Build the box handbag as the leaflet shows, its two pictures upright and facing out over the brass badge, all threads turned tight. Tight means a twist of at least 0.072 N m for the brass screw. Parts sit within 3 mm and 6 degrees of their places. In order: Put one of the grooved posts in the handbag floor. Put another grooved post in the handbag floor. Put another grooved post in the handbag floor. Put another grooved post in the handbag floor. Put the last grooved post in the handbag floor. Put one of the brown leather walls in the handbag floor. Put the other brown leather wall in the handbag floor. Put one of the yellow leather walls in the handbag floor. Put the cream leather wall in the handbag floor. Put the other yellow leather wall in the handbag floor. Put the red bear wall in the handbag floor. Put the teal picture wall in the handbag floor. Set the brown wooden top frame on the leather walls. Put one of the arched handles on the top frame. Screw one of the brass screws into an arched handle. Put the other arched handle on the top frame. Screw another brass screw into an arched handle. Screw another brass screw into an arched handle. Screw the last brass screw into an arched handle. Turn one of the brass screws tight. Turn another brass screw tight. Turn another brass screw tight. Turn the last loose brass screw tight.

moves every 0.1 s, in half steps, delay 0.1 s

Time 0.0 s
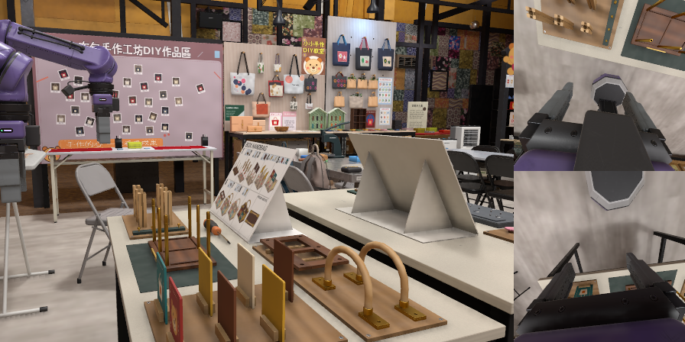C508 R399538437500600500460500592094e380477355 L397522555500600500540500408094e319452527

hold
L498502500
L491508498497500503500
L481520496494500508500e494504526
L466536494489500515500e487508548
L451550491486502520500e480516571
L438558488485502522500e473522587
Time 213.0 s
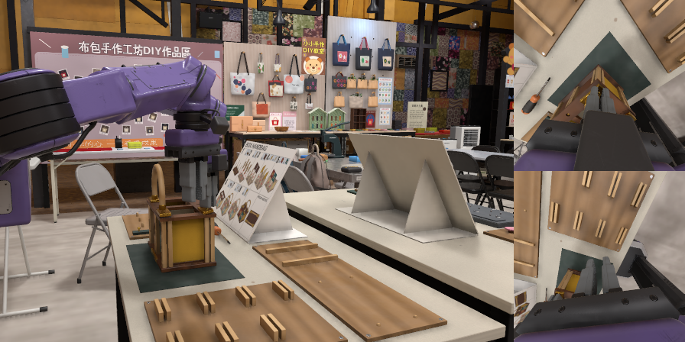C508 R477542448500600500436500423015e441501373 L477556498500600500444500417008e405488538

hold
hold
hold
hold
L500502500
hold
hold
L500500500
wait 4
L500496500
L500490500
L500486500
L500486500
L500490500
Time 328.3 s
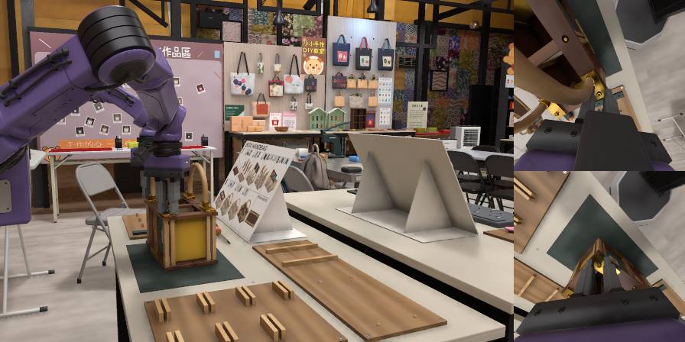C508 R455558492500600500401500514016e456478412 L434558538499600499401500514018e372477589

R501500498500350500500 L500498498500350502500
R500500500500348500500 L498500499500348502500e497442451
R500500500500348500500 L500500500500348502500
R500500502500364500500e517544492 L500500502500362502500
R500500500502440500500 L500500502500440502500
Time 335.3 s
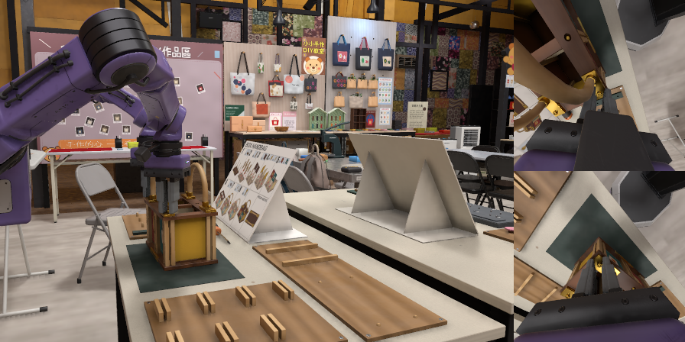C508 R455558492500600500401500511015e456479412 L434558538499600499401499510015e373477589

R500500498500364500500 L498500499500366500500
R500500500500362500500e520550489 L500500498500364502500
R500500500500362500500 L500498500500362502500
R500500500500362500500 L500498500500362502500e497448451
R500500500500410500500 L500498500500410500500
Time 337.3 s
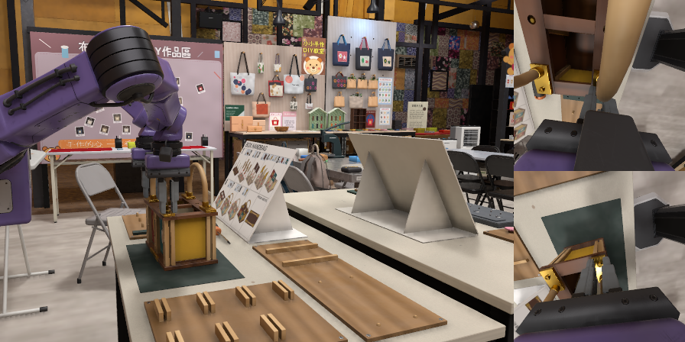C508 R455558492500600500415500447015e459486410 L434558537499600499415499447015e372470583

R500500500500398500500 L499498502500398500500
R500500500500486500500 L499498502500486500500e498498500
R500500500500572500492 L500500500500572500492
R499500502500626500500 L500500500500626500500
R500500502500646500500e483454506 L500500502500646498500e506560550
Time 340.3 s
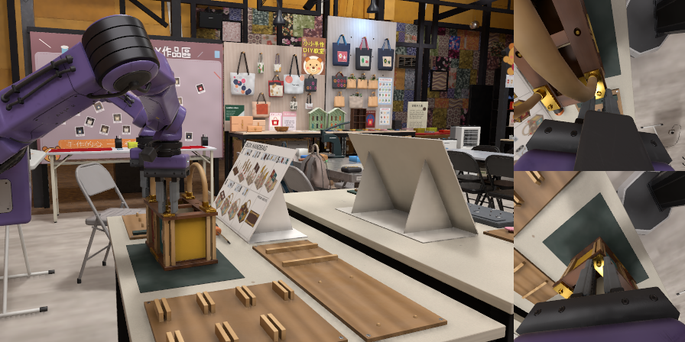C508 R455558492500600500401500486015e457482411 L434558537499600499401499486015e372475587

R500500500500348500500e518552489 L498500500500348502500e495442454
R500500500500348500500 L498500500500348502500
R500500500500398500500 L500500502
R500500500500486500500 L500500502500486500500e500496498
R500500500500572500492e493478504 L500500500500572500492
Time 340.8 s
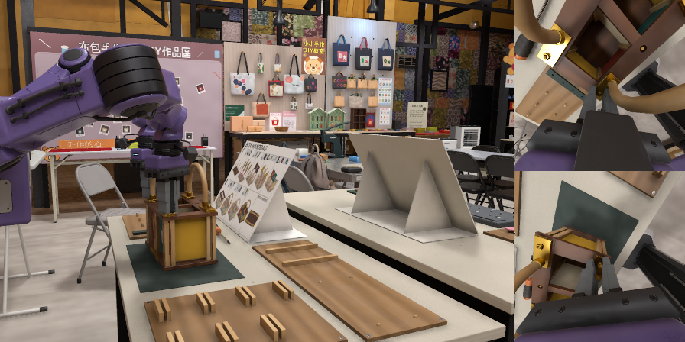C508 R455558492500600500453500412015e460490409 L434558537499600499453499412015e371465579

R499500502500626500500 L500500500500626498500
R499500502500646498500e485458508 L500500502500646498500e503560549
R500500502500652500500 L500500502500652498500
R500500502500654500497 L500498502500652498497
R500500502500654500505e477450514 L500498502500652498505e505560538
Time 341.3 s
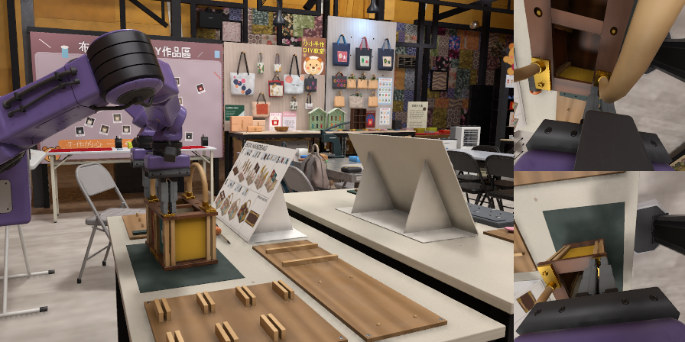C508 R455558492500600500403500475008e457481411 L434558537499600500403499476008e373476588

L500498502498602499500
R500500502500516500500 L500498502500514498500
R500500502500430500510e513526493 L500500502500428500510
R500500502500376500507 L500500502500374502507
R502500500500354500500e522550489 L500500498500354502500e495444464
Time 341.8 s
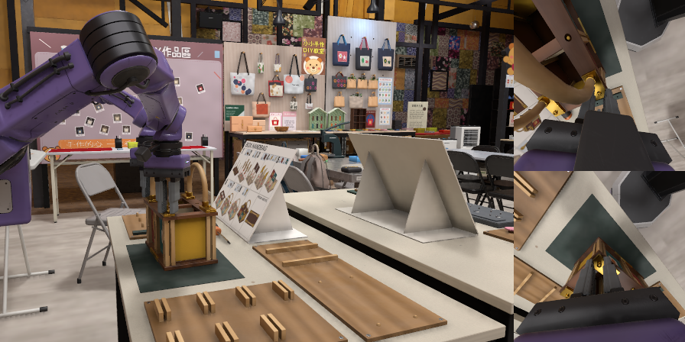C508 R455558492500600500400500505017e457481411 L434558538500600499400500506017e372477589

R502500500500348500500 L500498500500348502500
R500500500500348500500e518550489 L500500500500348502500e496444456
R500500500502348500500 L500500500500348502500
L500500500
R500500500500480500500 L500498500500480500500e499494494
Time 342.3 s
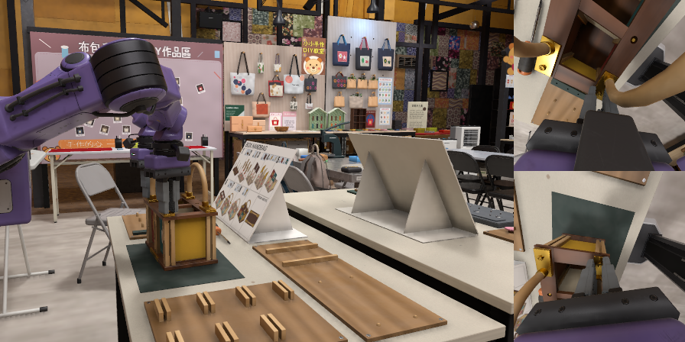C508 R455558492500600500444500417015e460490409 L434558537499600499444499417015e372466580

R500500500500562500492 L500498500500562498492
R499500502500614500500e489468507 L499500502500612498500e502548545
R499500502500632500500 L499500502500632498500
R499500502500638500500e486462510 L499500502500636498500
R499500502500640500497 L500500502500638498497
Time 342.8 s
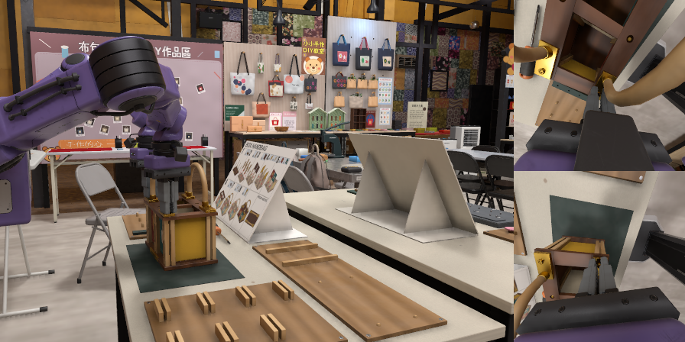C508 R455558492500600500414500449008e458484410 L434558537500600499414499450008e372473586

R500500502500640500500e482456512 L501500504500638498500e505556536
R501500504500618500500 L501500504500616498500
R501500504500576500500 L501500504500576500500
hold
hold
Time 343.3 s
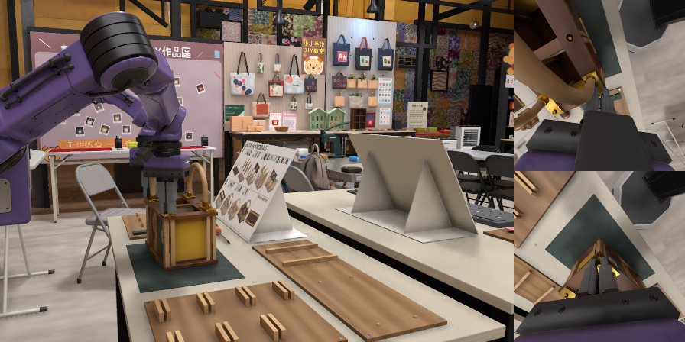C508 R455558492500600500403500524008e455477412 L434558537499600499403500525008e373481591

R503500503500504500500
hold
R501500504500494500507 L501500504500492500507
R501500504500458500500 L500500502500456500500
R500500502500416500500e514532490 L500500502500414500500e496470482
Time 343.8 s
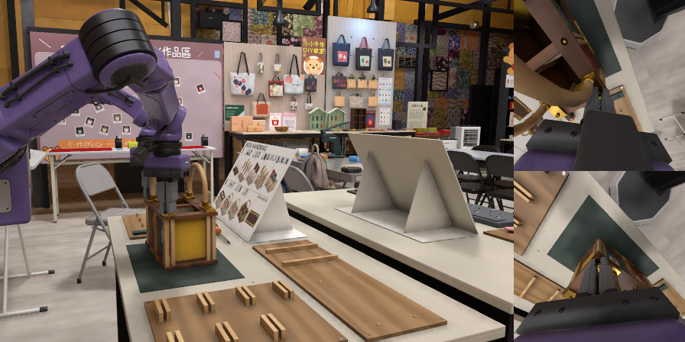C508 R455558492500600500403500526015e455478412 L434558537499600499404499527015e373480591

R500500500500384500500 L500500498500382500500
R500500498500368500500 L500500498502368501500e494452468
R500500498500364500500 L500500500502364501500
R500500500500362500500e518546489 L498500500500362502500
R500500500500362500500 L499500502500362500500e494446456
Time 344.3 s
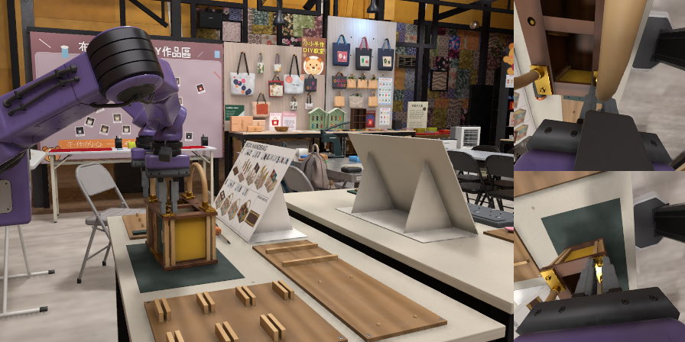C508 R455558492500600500414500449015e459486410 L434558537499600499414499450015e372471584

R500500500500376500500 L498498500500376500500
R500500500502450500500 L500500500500450500500
R500500500502536500492e496490499 L500500500500536500492e502518516
R500500500500608500500 L500500500500608500500
R500500502500640500500e485460508 L500500500498640500500
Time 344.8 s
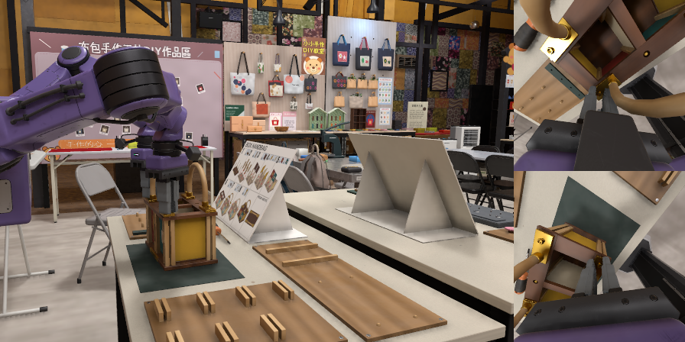C508 R455558492500600500442500418008e460488409 L434558537500600499442499418008e371468582

R500500502500650500500 L500500500500650498500
R500500502500654500497e482454511 L500500500498652499500e505564546
R500500502500654500500 L500500500500652498500
R500500502500640500500e480456513 L500500502498638499500
R502500501500562500500 L500500502500560500500
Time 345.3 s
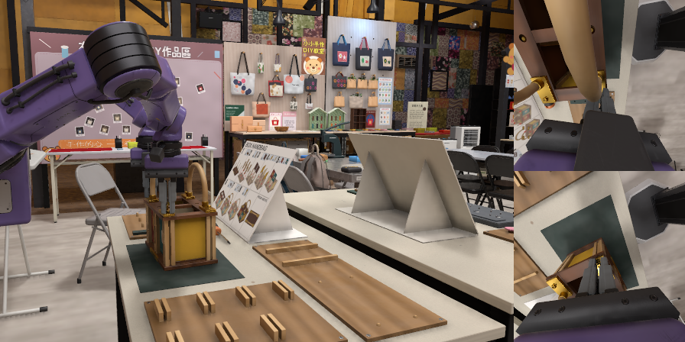C508 R455558492500600500400500506008e456479412 L434558537499600500400499506008e373480590

R503500503500472500507 L500500502500470500507e497492497
R503500503500396500500 L500500502500396500500
R500500502500362500500e522548489 L500500500500360500500e493450471
R500500500500350500500 L500500498500350502500
R500500498500348500500e520552489 L500498498500348502500e496442458
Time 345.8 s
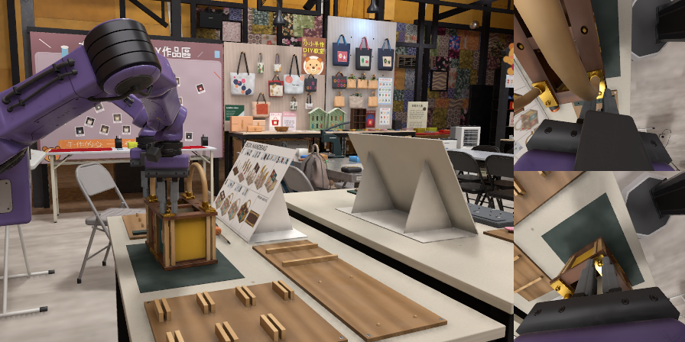C508 R455558492500600500403500475015e458484411 L434558538500600499403500475015e372474587

R500500498500348500500 L500498500500348502500
R500500500500364500500 L500500502500362500500
R500500500500440500500e505520497 L500500502500440500500e497478480
R500500500500530500492 L498500500500530500492
R500500500500604500500e490474502 L498498500500606500500e504546542
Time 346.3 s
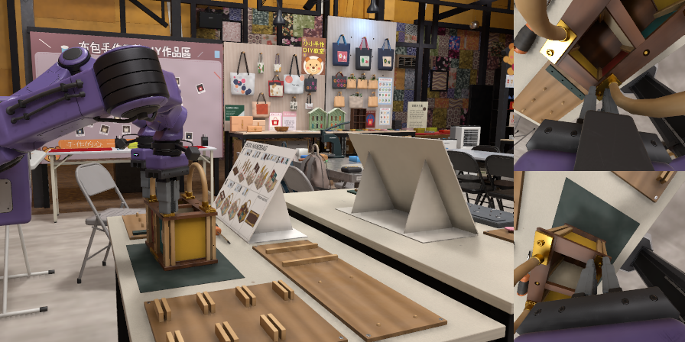C508 R455558492500600500452500412015e460490410 L434558537500600499452499412015e371467581

R500500502500640500500 L500500502500638498500
R500500502500652498500e483454508 L500500502498650499500
R500500502500654498497 L500500502498652499500
R500500502500654498500e479450513 L500500502500652498497e505562538
R501500504500640500500 L500500502500638498500
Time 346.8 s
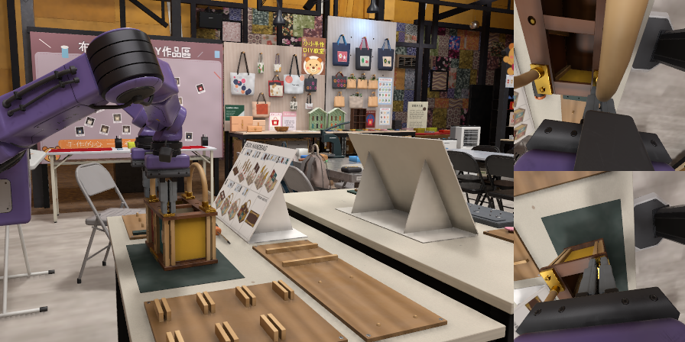C508 R455558492500600500401500485008e457481411 L434558537499600499401499486008e372478589

R503500503500562500500 L500500502500560500500
R503500503500472500507e505512497 L500500502500470500507e499490494
R503500503500398500500 L500500502500394500500
R502500501500362500500e522550489 L500500500500360500500e495450470
R500500500500352500500 L500500498500350502500
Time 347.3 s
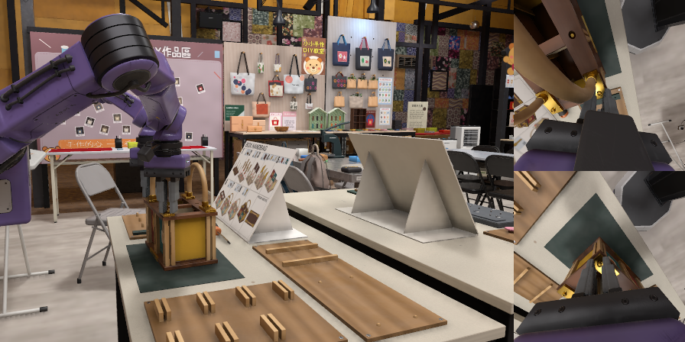C508 R455558492500600500400500496015e457482411 L434558538500600499400500496015e372477589

R500500498500348500500e520550489 L500498498500348502500
R500500498500348500500 L500498500500348502500e495442452
R500500500500362500500 L500500502500362502500
R500500500500440500500 L500500502500440500500
R500500500502530500492 L500500500500530500492e501514514
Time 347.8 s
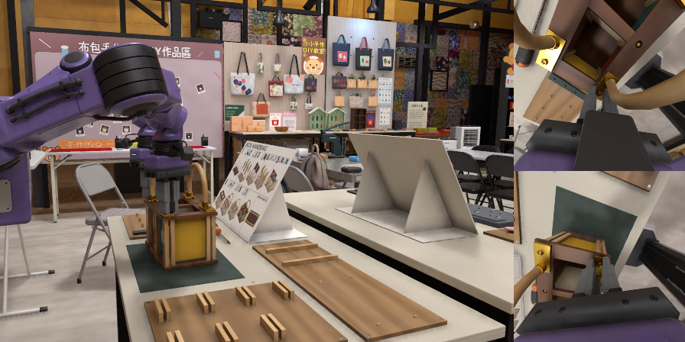C508 R455558492500600500450500413015e460490410 L434558537499600499450499413015e371466580

R500500500500606500500e490470502 L498500500500606498500
R500500502501640498500 L498500500500640498500
R500500502500650500500 L499500502498650499500
R501500504500654500497e480452511 L500500502500652500500e506560542
R501500504500654500500 L500500502500652500497
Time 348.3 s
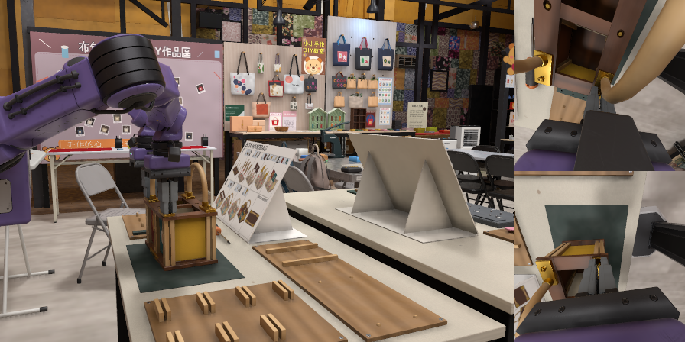C508 R455558492500600500406500465008e457483410 L434558537500600499406500466008e372476588

R501500504500640500500e480458513 L500500502500638498500
R501500504500562500500 L500500502500560500500
R503500503500472500507 L500500502500470500508e497492497
R503500503500398500500 L500500502500396500500
R502502501500362500500e522548489 L500500502500360500500
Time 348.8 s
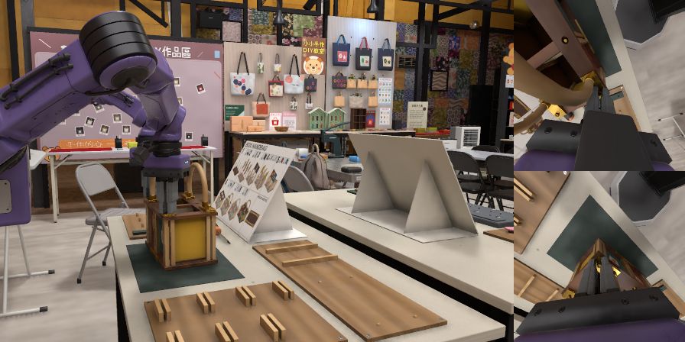C508 R455558492500600500401500514015e456480412 L434558537500600500401500515016e372479590

R500500500500350500500 L500500500500350502500
R500500498500348500500e520552489 L500500500500346502500e496442458
R500500498500348500500 L500500500500348502500
R500500500500364500500 L500500502500362502500
R500500500500440500500e505520497 L500500502500440500500e498478482
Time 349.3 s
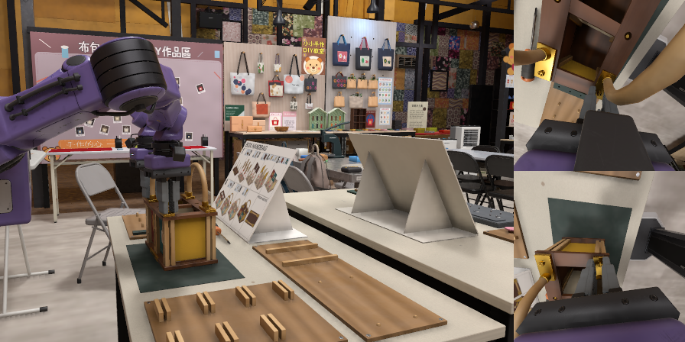C508 R455558492500600500436500423015e460489410 L434558537499600499436499423015e372468581

R500500500500530500492 L500498500500530500491
R498500500502604500500e490474502 L498498500500606498500
R500500502500640498500 L499500502500640498500
R500500502500652500500e483456508 L499500502498650499500e503562549
R501500504500654500497 L500500502500652498500
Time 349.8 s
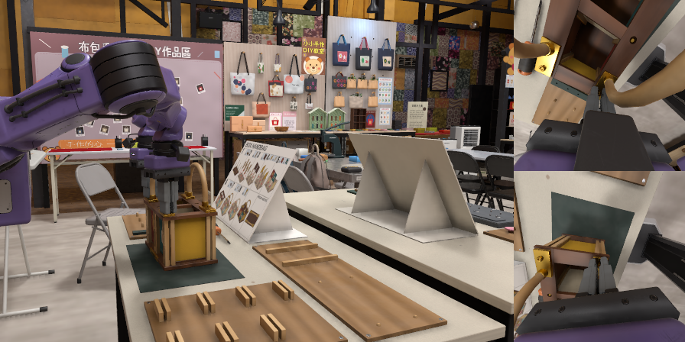C508 R455558492500600500416500446008e458485410 L434558537500600500415500447008e372473586

R501500504500654500500e480452513 L500500502500652500500e505564540
R501500504500640498500 L500500502500636498500
R503500503500562500500 L500500502498560500500
R503500503500472500507e505512497 L500500502498470500507e499490496
R503500503500398500500 L500500502500396502500
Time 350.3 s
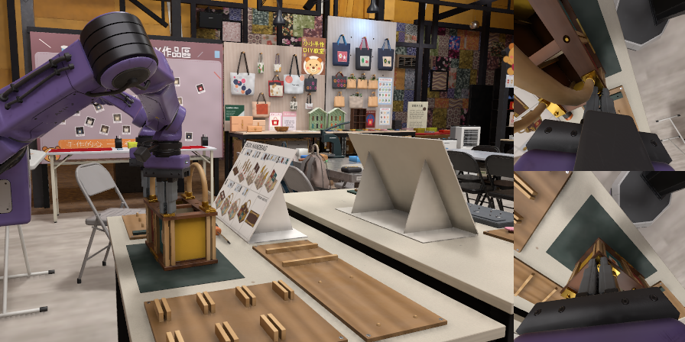C508 R455558492500600500403500525008e456478412 L434558537500600499404500526009e373481591

R500500502500362500500e522550489 L500500502500360502500e494448468
R500500500502352500500 L500500500500350502500
R500500498502348500500 L500500500500348502500e495444460
R500500500502348500500e516548490 L500500500500348502500
R500500500500362500500 L500500500500362502500
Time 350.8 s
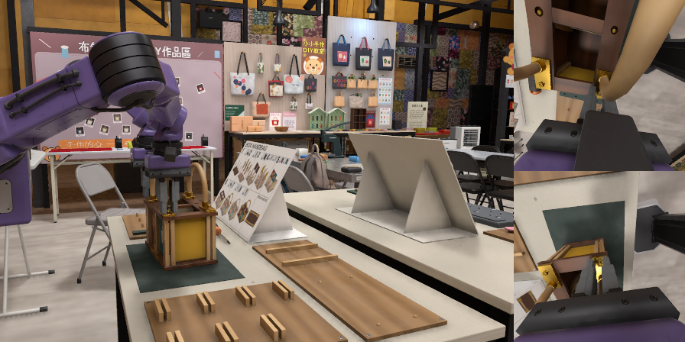C508 R455558492500600500421500438015e459488410 L434558537499600499421499438015e372470584

R500500500500436500500 L500500502500436500500
R500500500500522500485e498494500 L500500500500522500485e500510508
R500500500500594498500 L498500500500592498500
R499500502500626500500e489466507 L498500500500624498500e504552544
R500500502500636500500 L499500502500636498500
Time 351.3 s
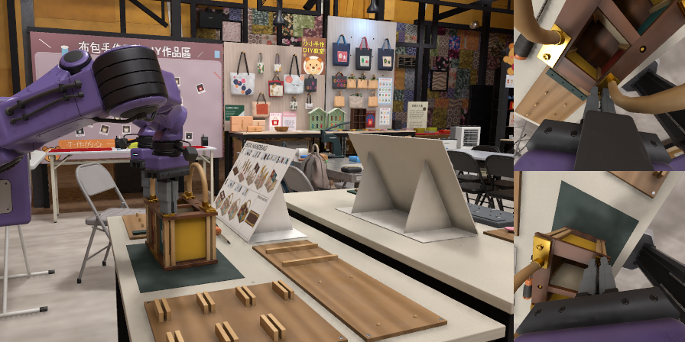C508 R455558492500600500431500427008e459487410 L434558537499600499431499428007e372471584

R500500502500640500500e486460510 L500500502500638498500e505556540
R500500502500640500500 L500500502500640498500
R500500502500634500500 L500500502500632498500e504554532
R501500504500598500500 L500500502500596498500
R501500504500558500500 L500500502500554500500
